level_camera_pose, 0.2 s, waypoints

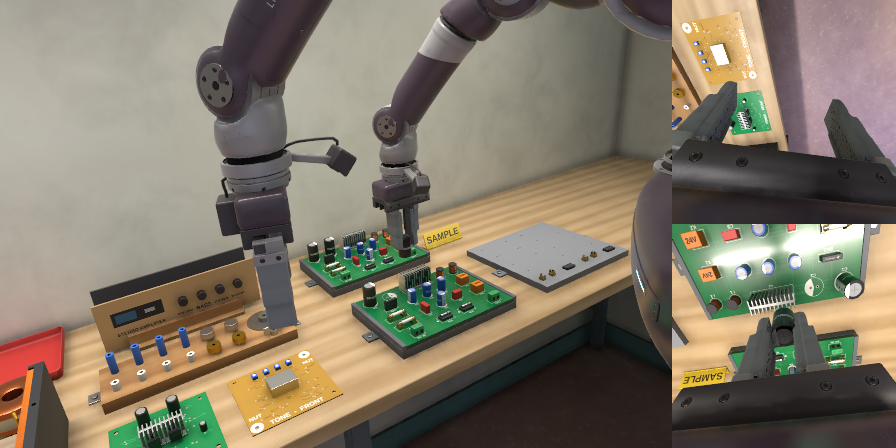R 90 366 821, 1 100 0, -88 1 -47, 23. L -91 247 452, 0 100 0, 15 0 -99, 94. Base. Camera 482, -4 36 93, 99 11 0
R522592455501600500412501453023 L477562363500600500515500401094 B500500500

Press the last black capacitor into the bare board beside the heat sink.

R514597450500600500412500453000
